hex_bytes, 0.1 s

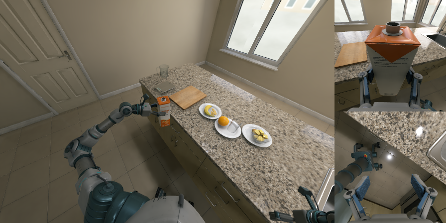R 468 617 -21, 0 100 0, 94 0 -34, 96. L -32 512 494, 91 30 28, 29 -1 -96, 66. Base. Head 20 47. Camera 809, 0 73 68, 100 0 0

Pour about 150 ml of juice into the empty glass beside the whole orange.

7FF7F87FD8008008000017FD7FC7FA8008008006018CD840734800800
